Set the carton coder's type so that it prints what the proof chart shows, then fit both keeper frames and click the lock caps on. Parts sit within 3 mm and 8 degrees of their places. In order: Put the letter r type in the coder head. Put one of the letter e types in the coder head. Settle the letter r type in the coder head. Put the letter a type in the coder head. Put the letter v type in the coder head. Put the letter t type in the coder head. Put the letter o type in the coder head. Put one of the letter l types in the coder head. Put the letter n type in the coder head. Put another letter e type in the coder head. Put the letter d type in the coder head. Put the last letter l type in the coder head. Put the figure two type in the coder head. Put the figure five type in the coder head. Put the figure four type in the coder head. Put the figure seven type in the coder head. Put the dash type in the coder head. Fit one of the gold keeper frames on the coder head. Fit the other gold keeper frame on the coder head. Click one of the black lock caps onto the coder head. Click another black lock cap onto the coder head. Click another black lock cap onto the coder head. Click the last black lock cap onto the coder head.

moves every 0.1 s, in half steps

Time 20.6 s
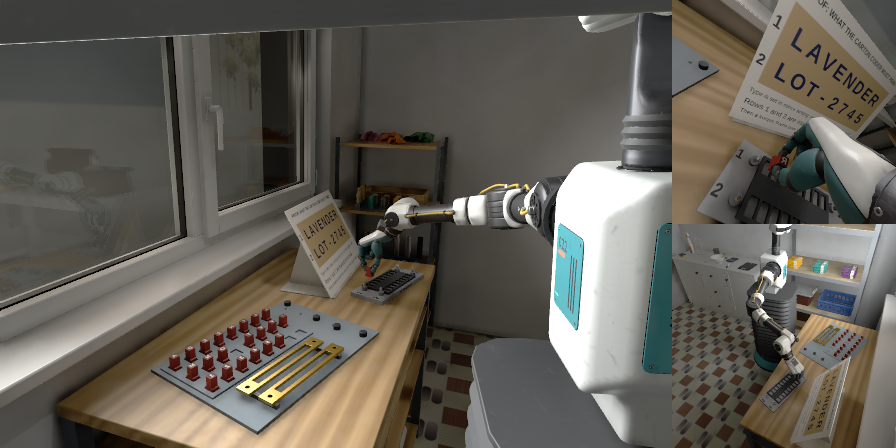C515 R529622565500600500420500560004t515533624i516560626m506544569r490541561l479539556e603556492

R508514499
R505522495
R503530493
R503528495
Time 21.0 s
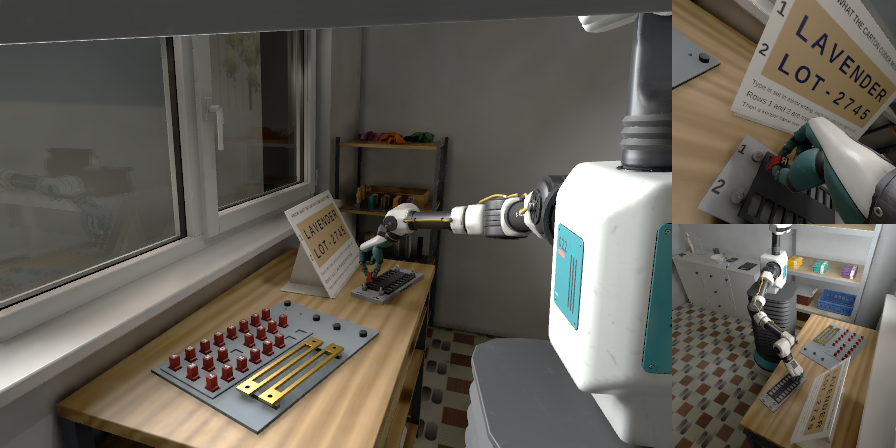C515 R530627565501600499420501560004t515533624i516560626m506544569r490541561l479539556e601562491

R503524495
R503516495
R501508496
R499502496
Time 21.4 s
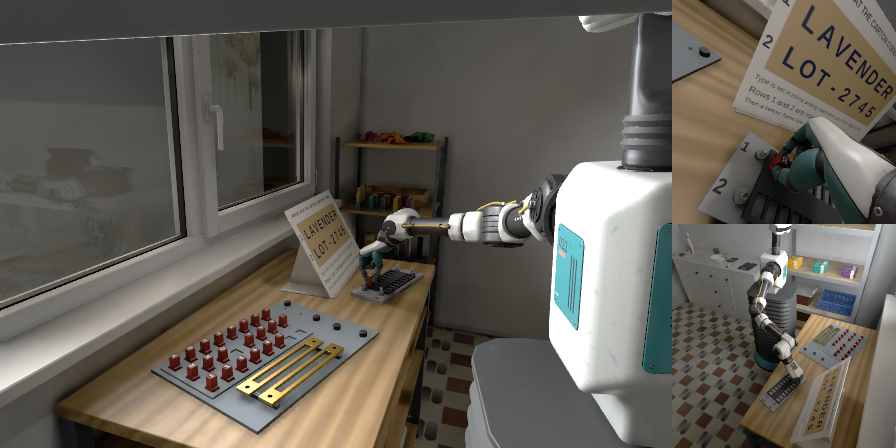C515 R530630566501600499420501559004t515533624i516560626m506544569r490541561l479539556e599566490

hold
R501500496
hold
hold
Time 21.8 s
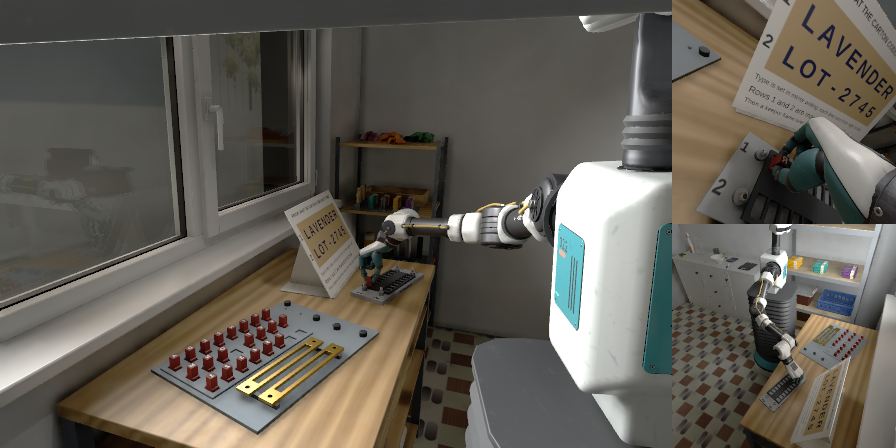C515 R530630566501600499420501560004t515533624i516560626m506544569r490541561l479539556e599567489

Rt500504499i500496499
R503496495t500501500i500499500
Rt500499500i500501500
R501492496t500497500i500503500
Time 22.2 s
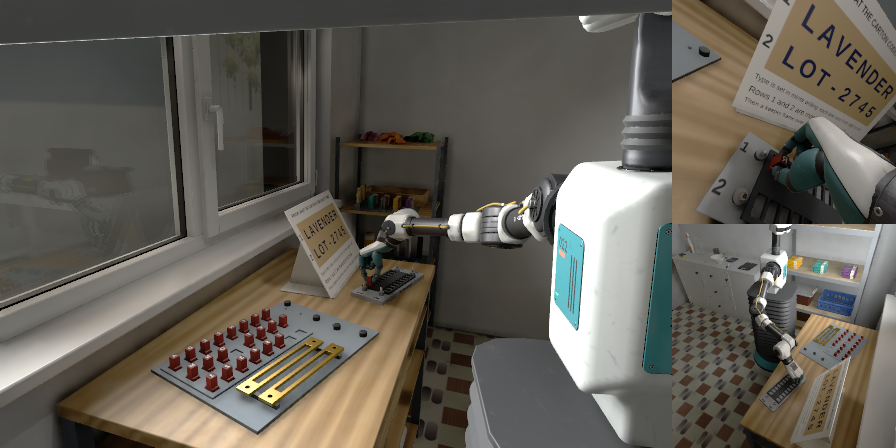C515 R530630566501600499420501560005t515532625i515561626m506544569r490541561l479539556e599567489

R501482494t500495500i500505500
R499468492t500487500i499513500m500500502r500500502l500500502
R487454482t500490500i499510500
R469450466t500494500m500500502
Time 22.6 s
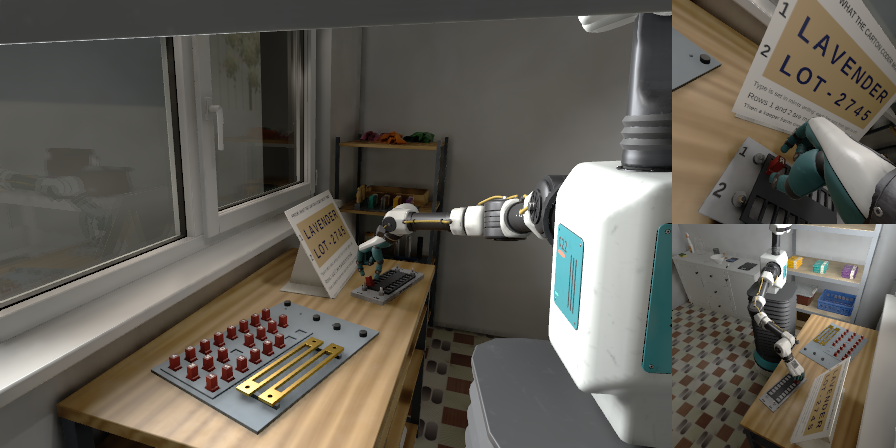C515 R529626565501600499420501560020t515522625i515571626m507544571r490541563l478539557e601563491

R443462442m500500502r500500502l500500502
R426478422m500500502r500500502
R414492409m500500502
R410494410m500500502r500499501
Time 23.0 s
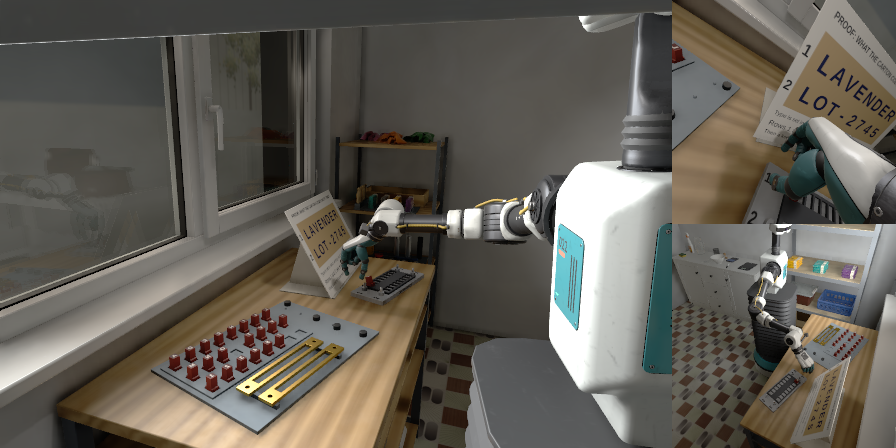C515 R514622551501600499420501560022t515521625i515573626m507543573r490541565l478539559e600565490

R408496410r500499501
R406496411
R408496408500498500500
R408496410
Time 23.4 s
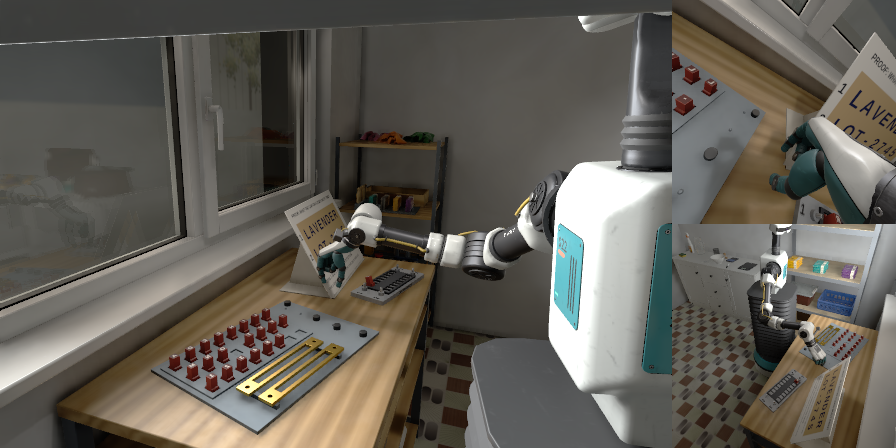C515 R497621535500600499420501559022t515521625i515573626m507543574r490540566l478539559e588582482

R408496410
R408498412
R410498412502498500500
R410498410
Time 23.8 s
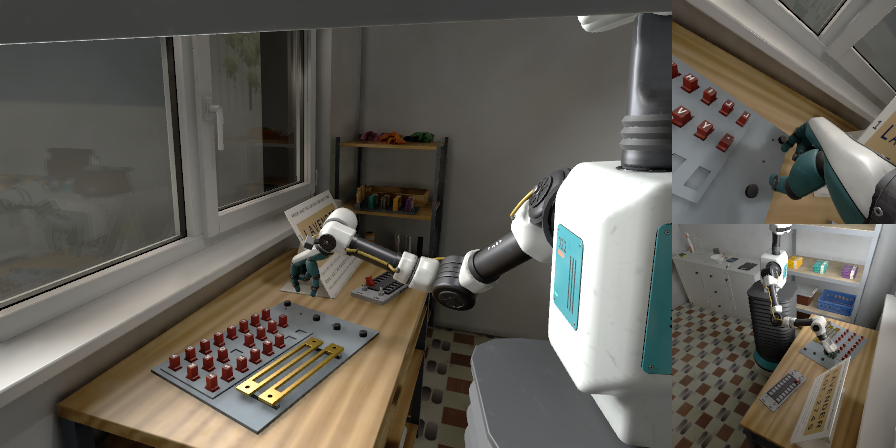C515 R479621519500600500419501559022t515521625i515573626m507543574r490540566l478539559e569594469

R410496410
R408496410
R408496412
R408496412500498502500
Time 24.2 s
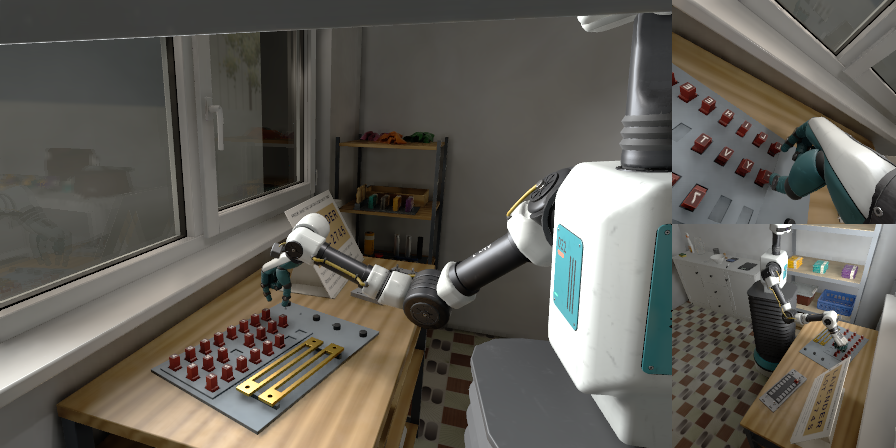C515 R462621503501600500419501559022t515521625i515573626m507543574r490540566l478539559e551597454

R410496412
R410496412
R410496410
R410496410
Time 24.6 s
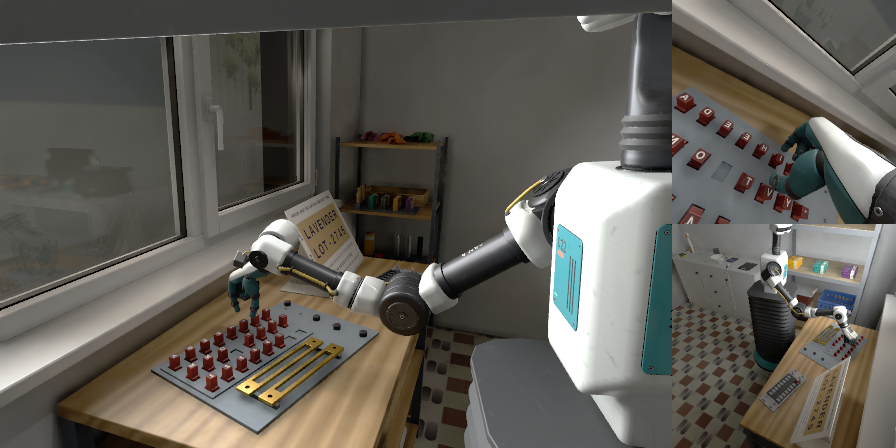C515 R445621487500600500419500558022t515521625i515573626m507543574r490540566l478539559e536593440

R413496414
R417498417
R432504433
R452510450
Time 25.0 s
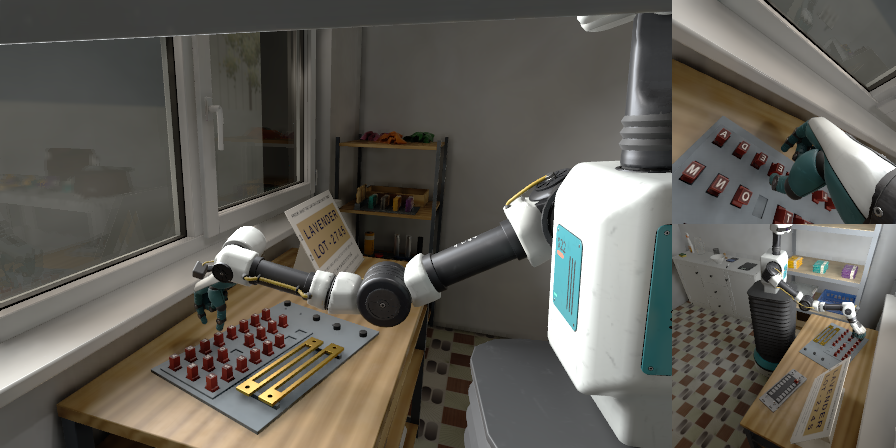C515 R430622473500600500418500558022t515521625i515573626m507543574r490540566l478539559e524583430

R476516473
R492518487
R499516496
R502510498
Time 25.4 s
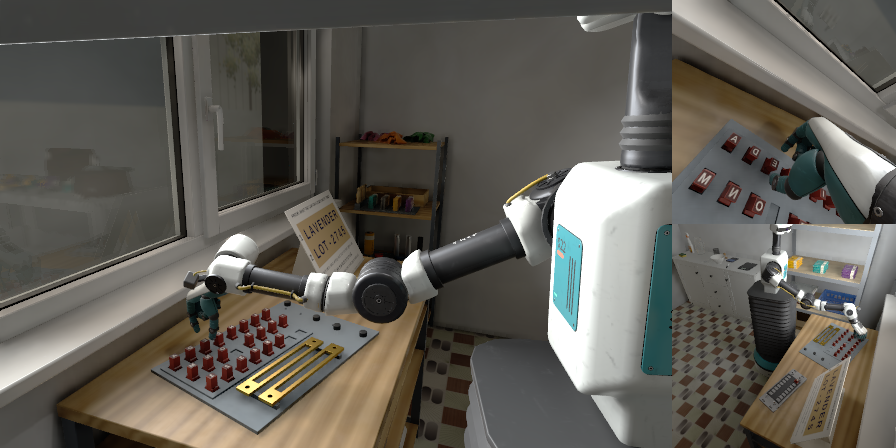C515 R427626471500600500419500558022t515521625i515573626m507543574r490540566l478539559e522581428

R502504498
hold
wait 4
R502496500
R502496502
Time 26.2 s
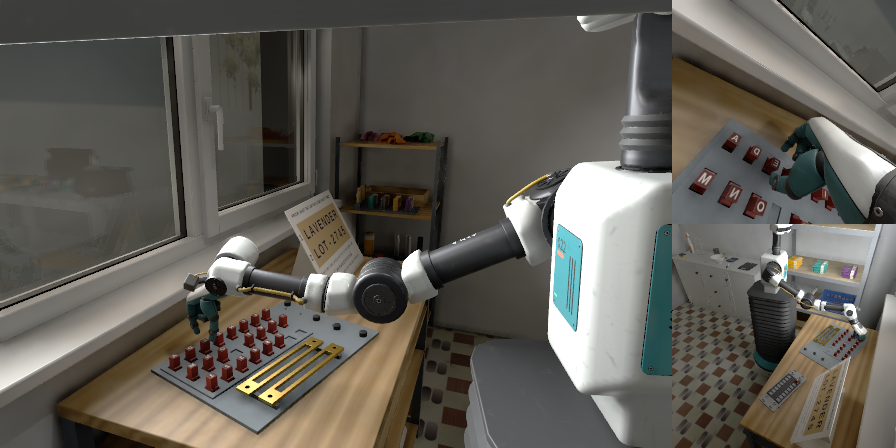C515 R427626471500600500419500558022t515521625i515573626m507543574r490540566l478539559e522581428

hold
hold
hold
R502514498t500506500i500493500
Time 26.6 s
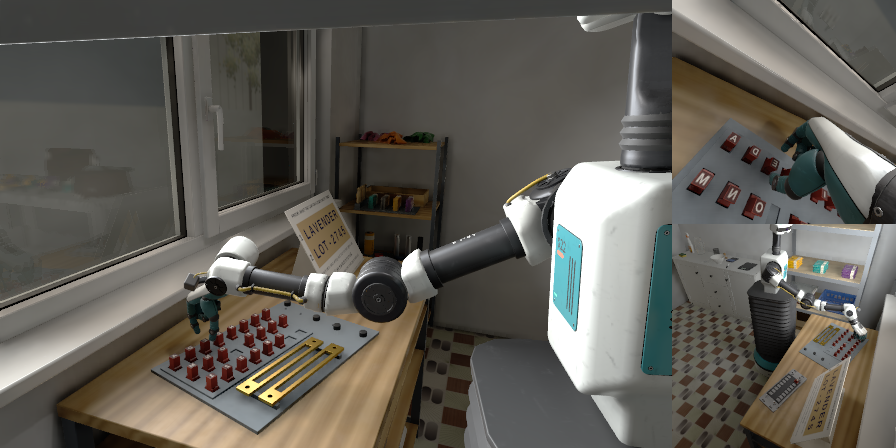C515 R427626471500600500419500558022t515521625i515573626m507543574r490540566l478539559e522580428

R502530498500498500500
R502536498t500506500i500493500
R502524498t500505500i501493500
R502510498t500505500i501493500
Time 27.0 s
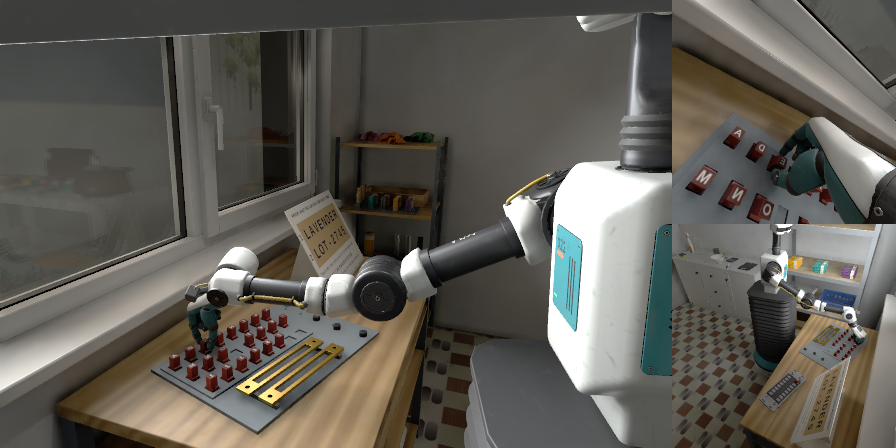C515 R427633471500600500418500557010t515528625i515564626m507543574r490540566l478539559e522580428

R504502497t500505500i501493500
Rt500505500i501493500
Rt500505500i501493500
Rt500504499i500495498m500500499r500500499
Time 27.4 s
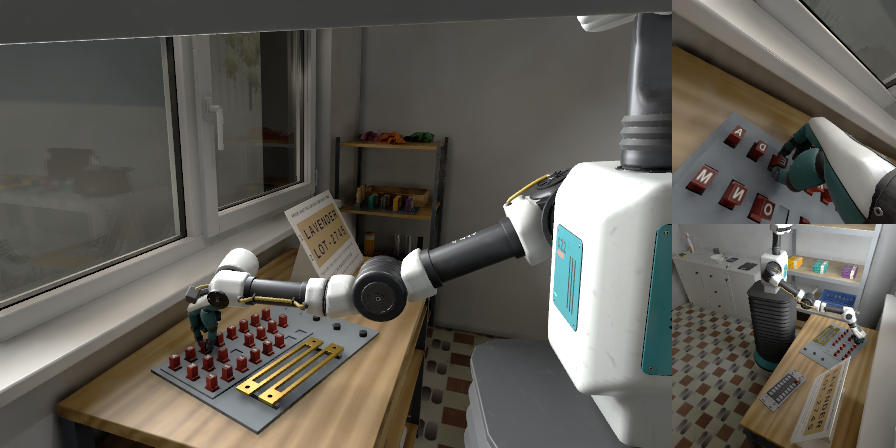C515 R427633471500600500418500557005t515531625i516559627m507543574r490540566l478539559e522580428

Rm500500497r500501498l501500498
Rt501504498r500500497
Rm500500497r500500497l501500497
hold
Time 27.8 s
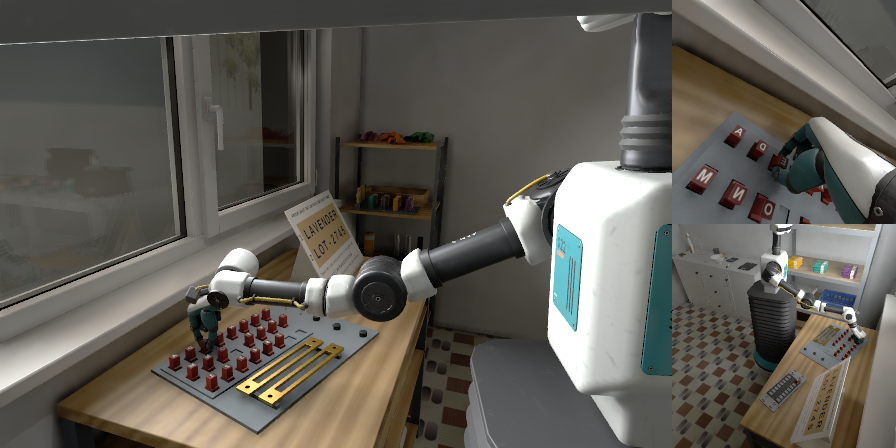C515 R427633471500600500418500557005t515531624i516559626m507544571r490540563l479539557e522580428

R502488498
R502478498
R504458499
R506438501
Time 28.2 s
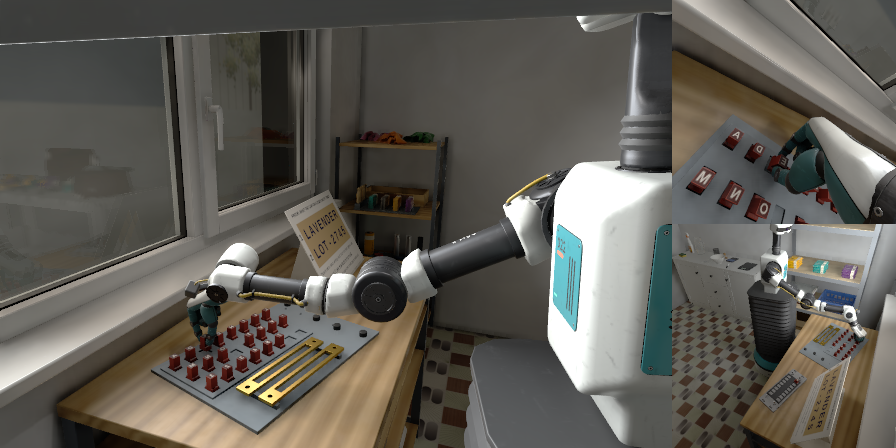C515 R427629471500600500418500557005t515531624i516559626m507544571r490540562l479539556e522580428

R523428517
R548436541
R575456568
R588476580
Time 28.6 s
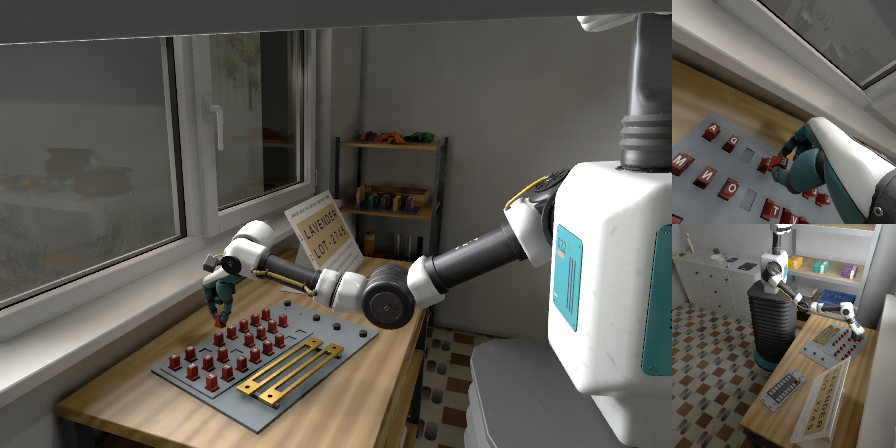C515 R436619480500600500418500557005t515531624i516559626m507544570r490540562l479539556e527586432

R591488586
R593494585
R591494586500502500500
R593492585
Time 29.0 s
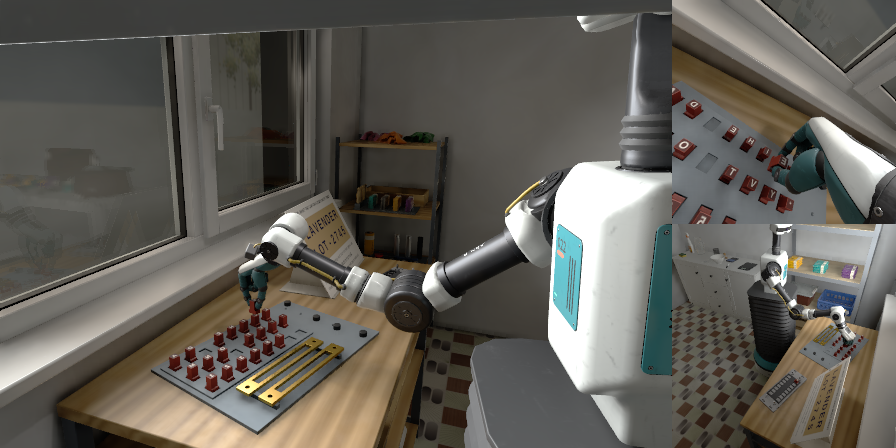C515 R453618496499600500418500558005t515531624i516559626m507544570r490540562l479539556e540594445

R593492585
R593492585
R593494583
R593494585
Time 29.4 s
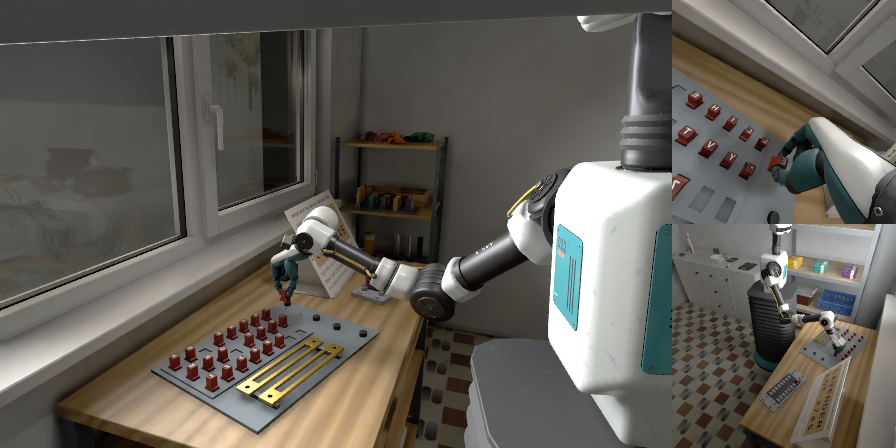C515 R471618512500600500419500558005t515531624i516559626m507544570r490540562l479539556e555596460

R591494584500502500500
R591492586
R593492585
R593492585
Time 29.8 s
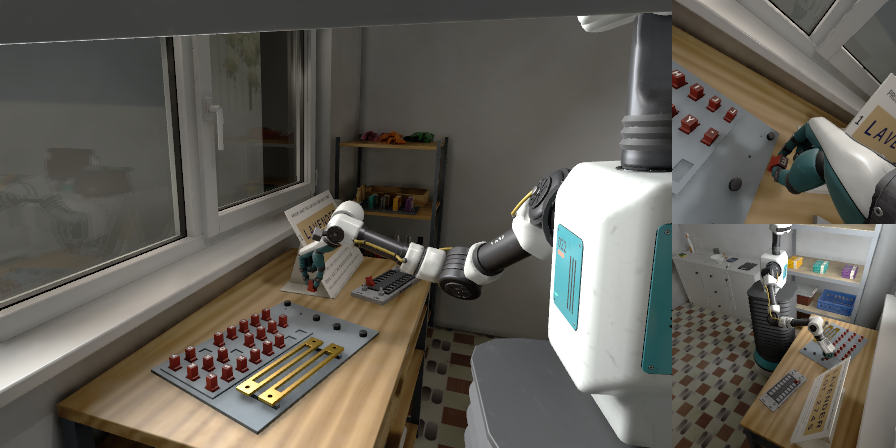C515 R488617528500600500419500559005t515531624i516559626m507544570r490540562l479539556e574590474

R593492585
R593492585500502500500
R593492585
R593492585
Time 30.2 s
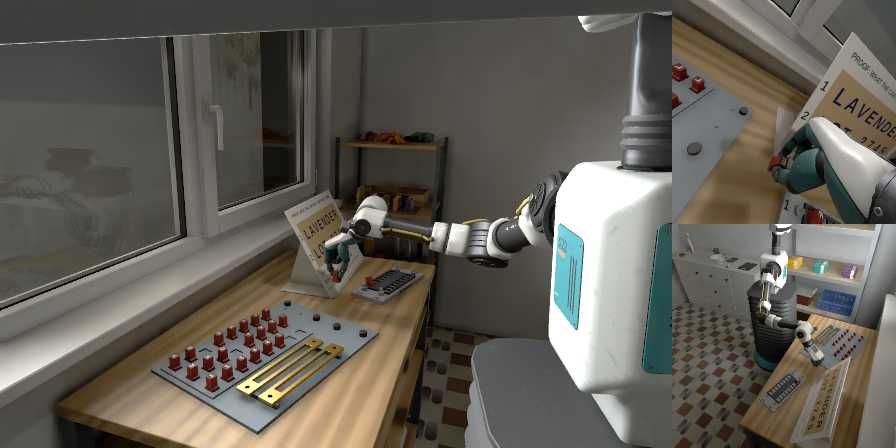C515 R503617542500600500419500559005t515531624i516559626m507544570r490540562l479539556e591576486

R595492585
R593492585
R593492583
R590494580
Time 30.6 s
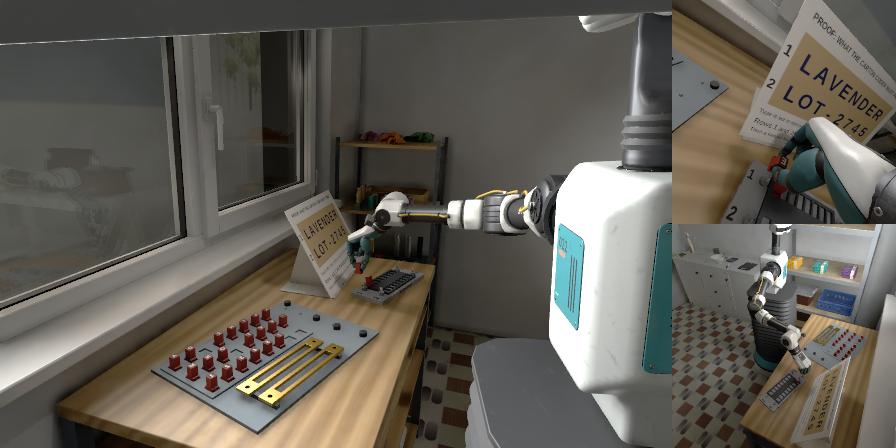C515 R522617561500600500419500559005t515531624i516559626m507544570r490540562l479539556e600560491

R581498569502502500500t499504499i501496499m500500499r500501499
R564504553
R541512530
R520518511
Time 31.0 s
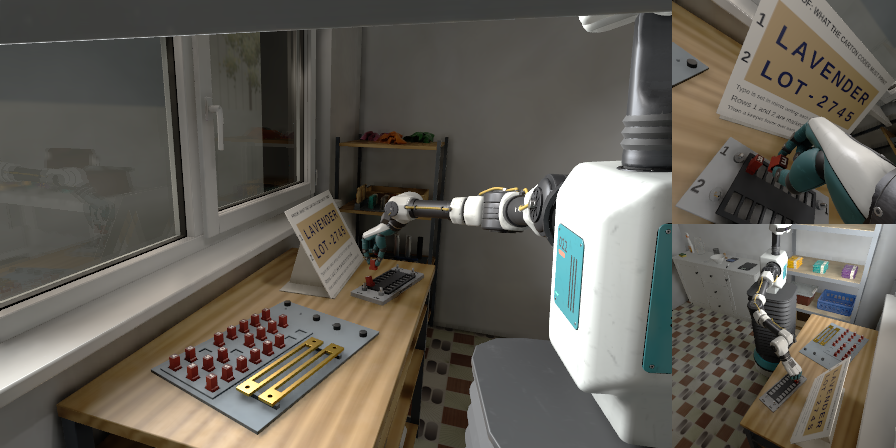C515 R533618571500600500420500560005t514531624i516559626m507544570r490541561l479539556e600558492

R508518499
R503514493
R503506493
hold
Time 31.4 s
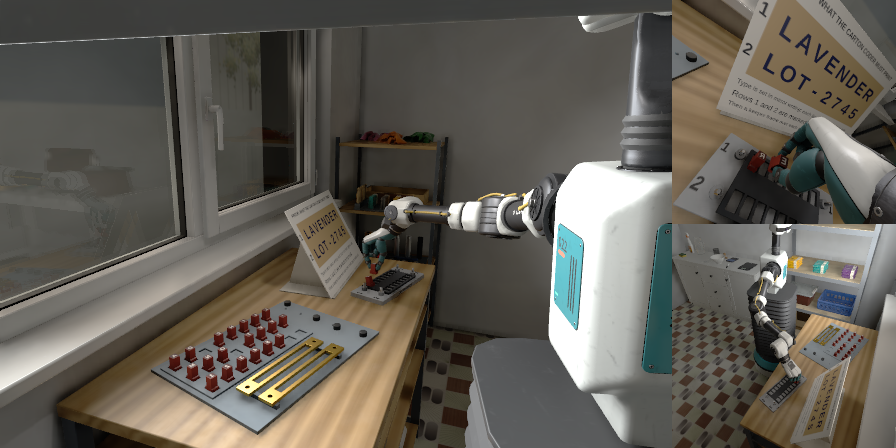C515 R533622571500600500420500560005t514531624i516559626m507544570r490541561l479539556e598562491

hold
R501494496500500500500
Rt501504499
hold
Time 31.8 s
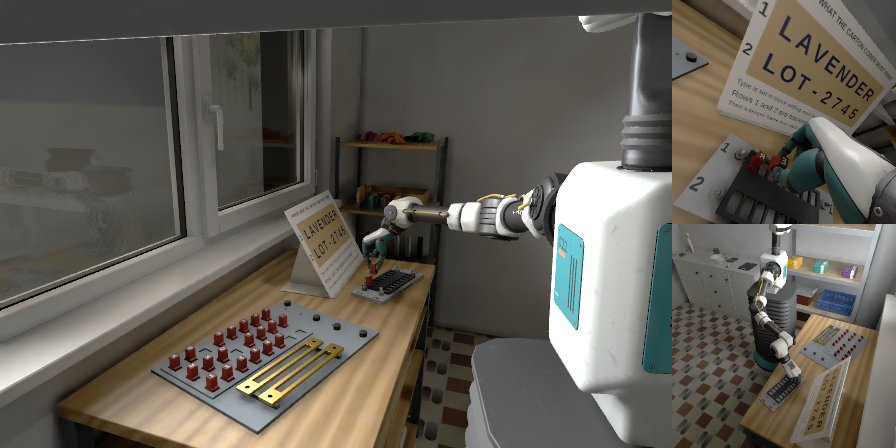C515 R533622571500600500420500560005t514531624i516559626m507544570r490541561l479539556e598562491

hold
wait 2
R503494493
R503494492
hold
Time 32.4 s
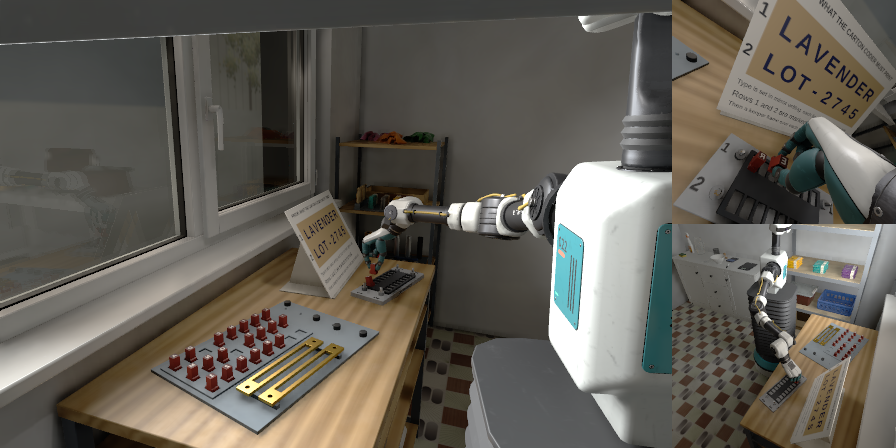C515 R533621571500600500420500560005t514531624i516559626m507544570r490541561l479539556e598562491

hold
hold
hold
Rt502504499i500496499
hold
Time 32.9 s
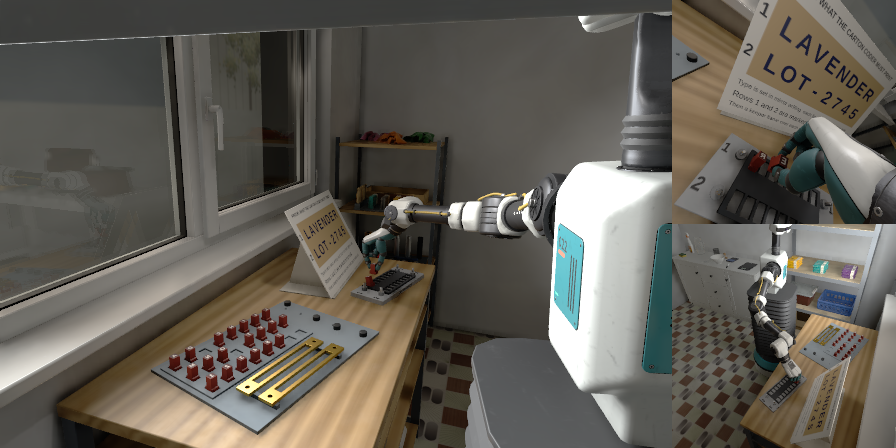C515 R533621571500600500420500560005t515531624i516559626m507544570r490541561l479539556e598562491

hold
hold
R505514493502500502500
R505532491503500504500
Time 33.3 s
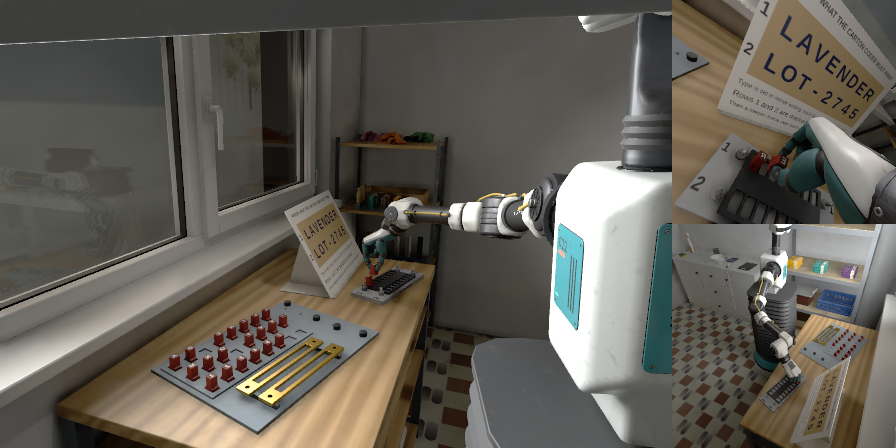C515 R533622571500600500420500560005t516531624i516559626m507544570r490541561l479539556e599562491

R505542491503500504500
R503534493
R501524496
R501516496
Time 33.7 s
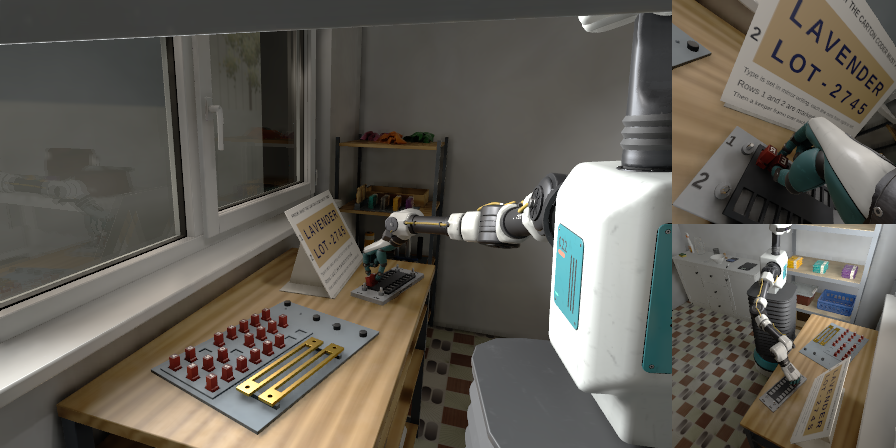C515 R533630571498600501420498560005t516531624i516559626m507544570r490541561l479539556e598567490

Rt499503500
R501502496
hold
Rt500504499
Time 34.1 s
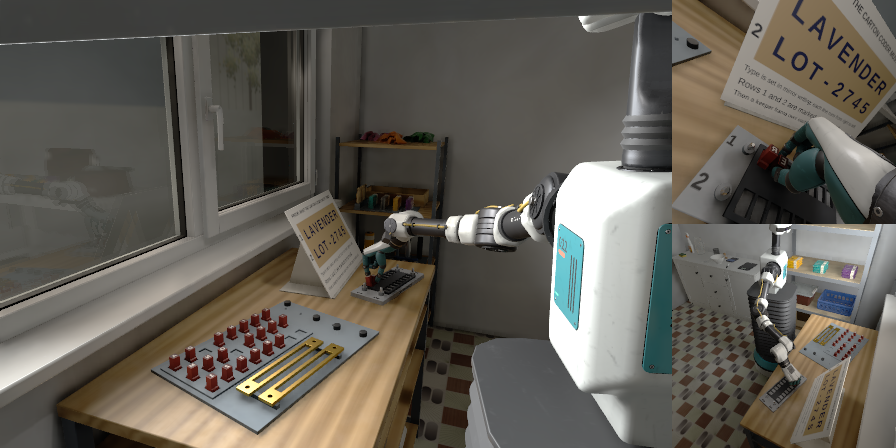C515 R533631571498600501420498560005t515531625i516559626m507544570r490541561l479539556e596569489

R503496493
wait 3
Rt500503499i500497499
R503494495t500501500i500499500
R503492495t500499500i500501500
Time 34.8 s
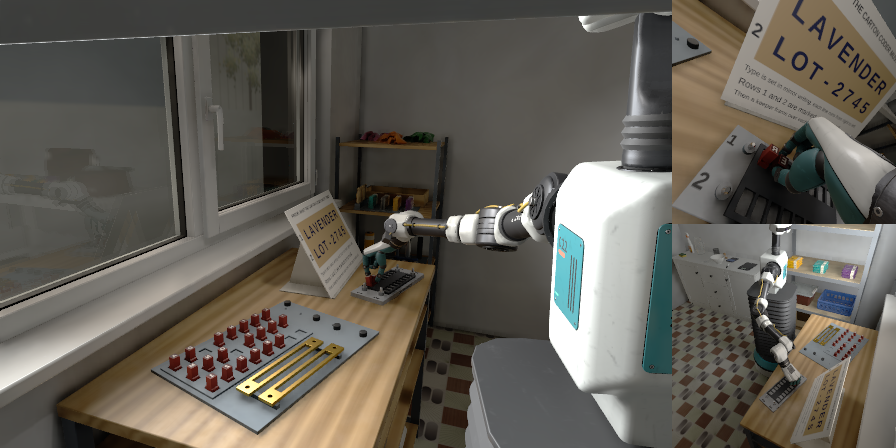C515 R533631571498600501420498560005t515531624i516559626m507544570r490541561l479539556e596568489

R503490495t500497500i500503500
R501480496t500495500i499505500
R501466494t500486499i499516499m500500502r500500502l500500502
R499446490t500490500i499513500
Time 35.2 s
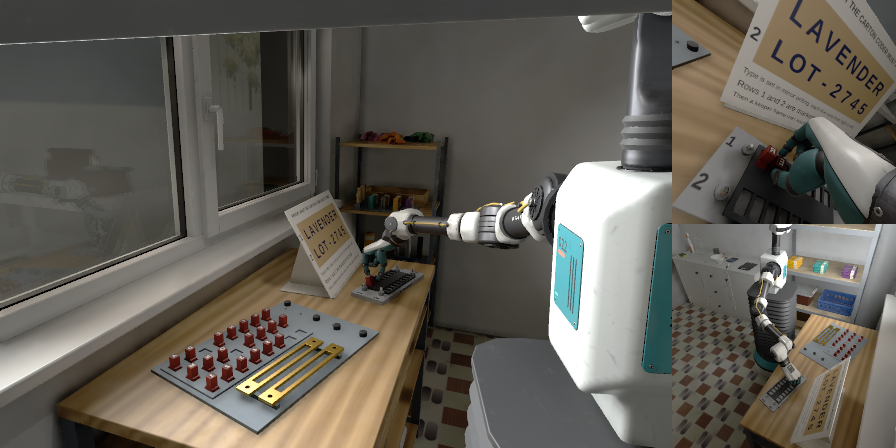C515 R533629571498600501420498560014t515525625i515565626m507544570r490541562l479539556e598566490

R495438482498500498500t500494500m500499503
R488450475497500496500i500502500m499500502r500500502l500500502
R485476468m499500502
R490500473r500500502
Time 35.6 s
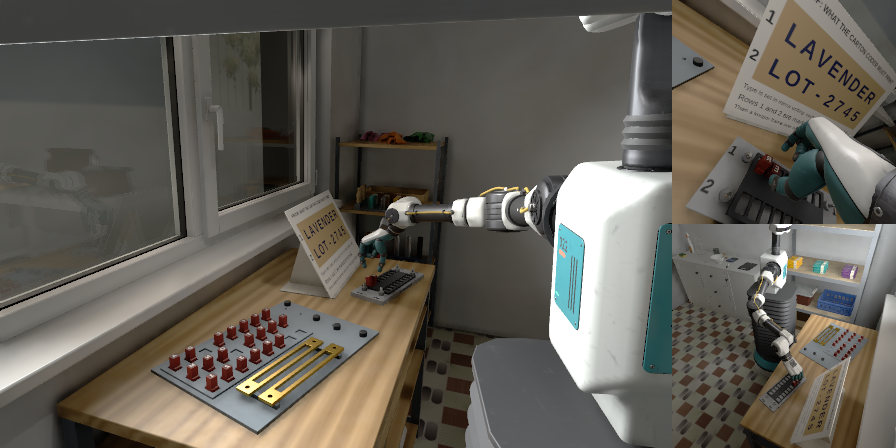C515 R531621567500600500420500560024t515519625i515574626m506543573r490541564l479539559e602557492

R496510486m500500501
R501512494
R501510496
Rr500499501
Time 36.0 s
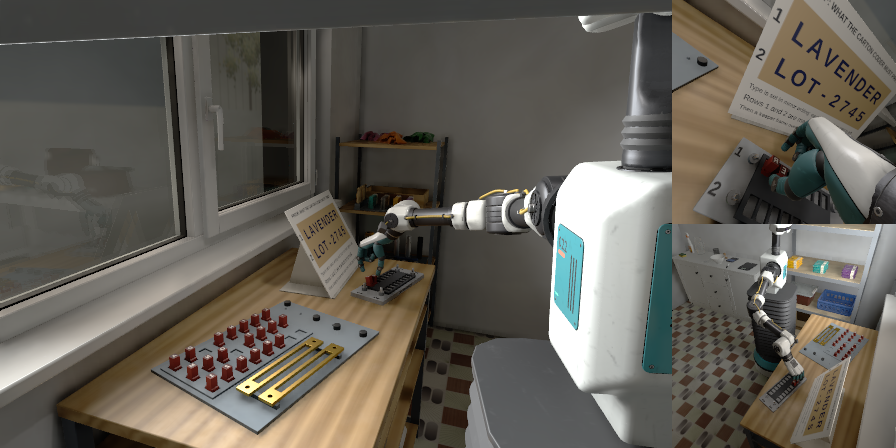C515 R530624566500600500420500560024t515519625i515574626m506543574r490541565l479539559e602560491

hold
hold
R501498496
R498502498
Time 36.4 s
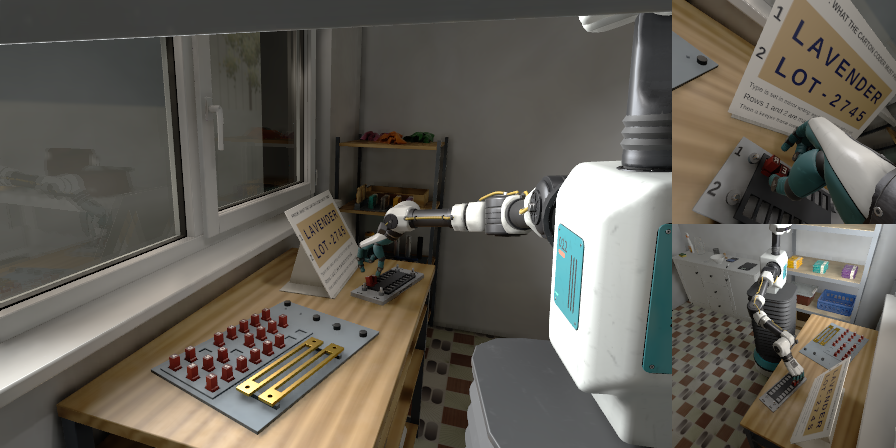C515 R530624566500600500420500560024t515519625i515574626m506543574r490540566l479539559e601561491

R498516498
R499528496
R501530496
R501522496
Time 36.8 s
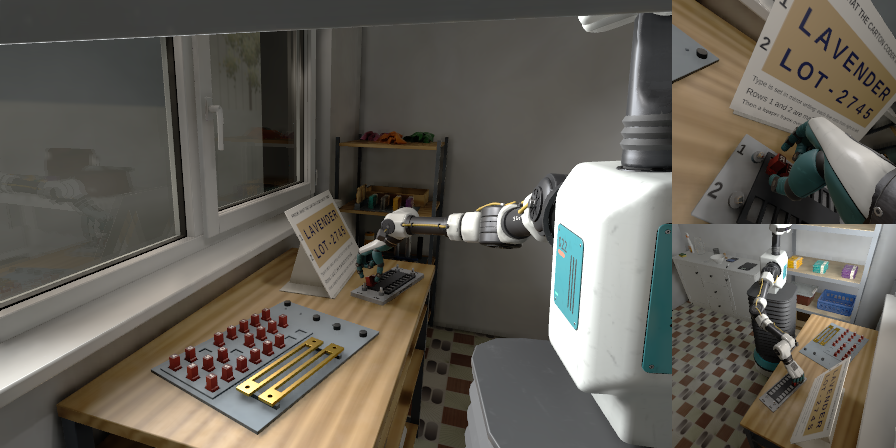C515 R529629567500600500420500560024t515519625i515574626m506543574r490540566l479539559e598567490

R501510496
hold
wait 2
Rt500506500i500494500
hold
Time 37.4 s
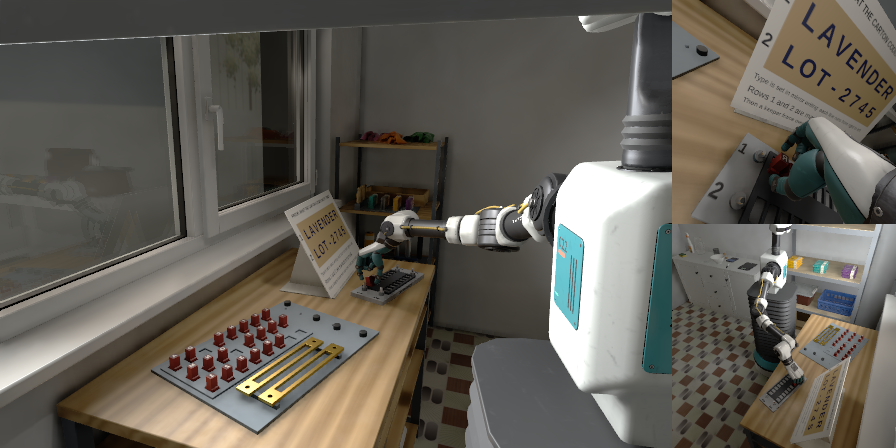C515 R529631567500600500420500560023t515520625i515573626m506543574r490540566l479539559e597569489

Ri500494500
Rt500505500i500494500
Rt500504500i500494500
Rt500505500i500494500
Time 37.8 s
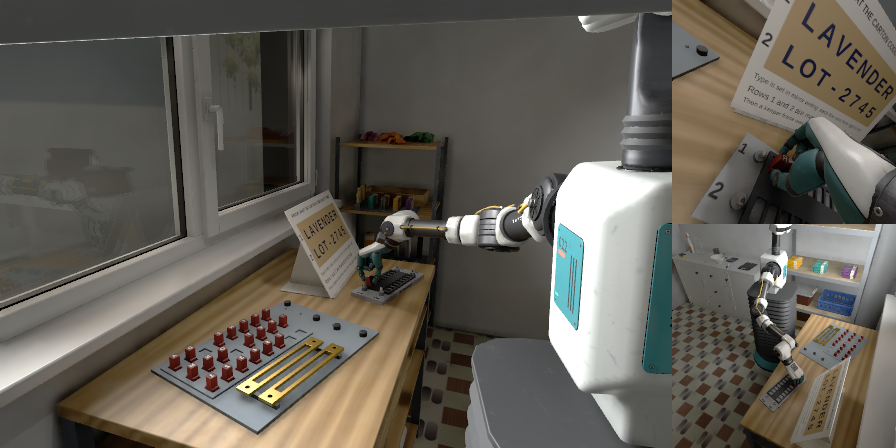C515 R529631567500600500420500560012t515527625i515566626m506543574r490540566l479539559e597569489

Rt500505500i501493500
Rt500505500i501493500
Rt500505500i501493500
Rt500501499i500497499
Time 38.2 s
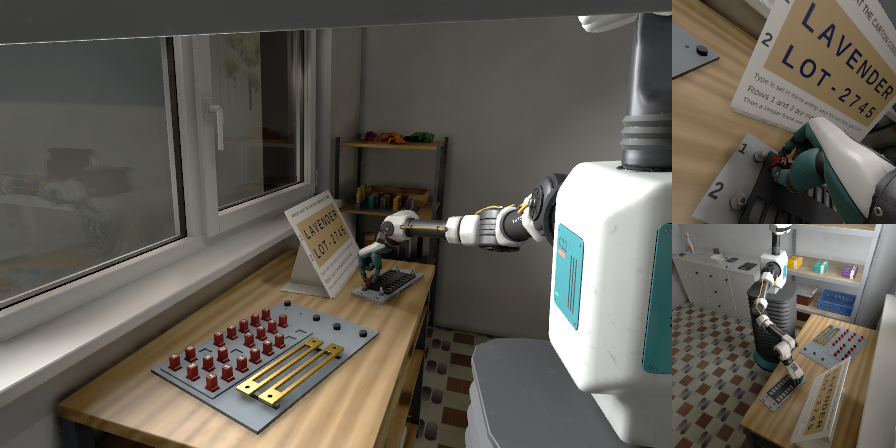C515 R529631567500600500420500560005t515531625i516559626m506543574r490540566l479539559e597569489

Rt500504498i500495498m500500499r500501498l500500499
Ri500496498m500500498r500500497l500500498
Rt501507499i501495499m500500497l500500497
Rm500500497r500500497
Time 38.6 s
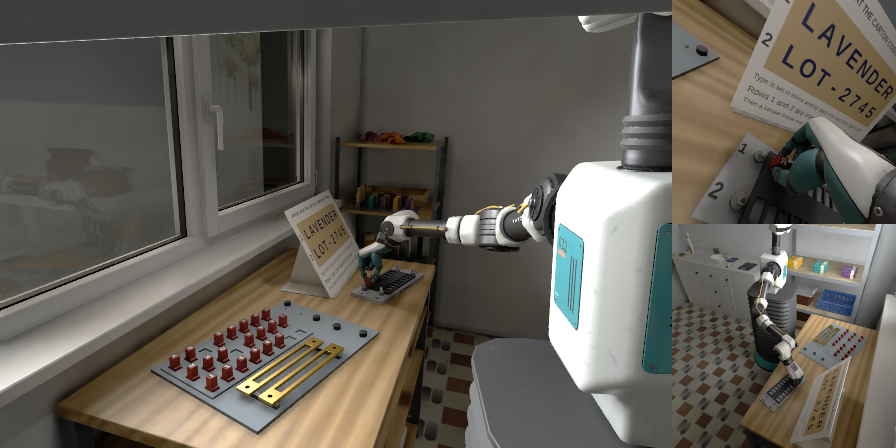C515 R529631567500600500420500560005t515531624i516558626m506543572r491540564l479539557e597569489

R503488495
R503478495
R503460495
R503442495
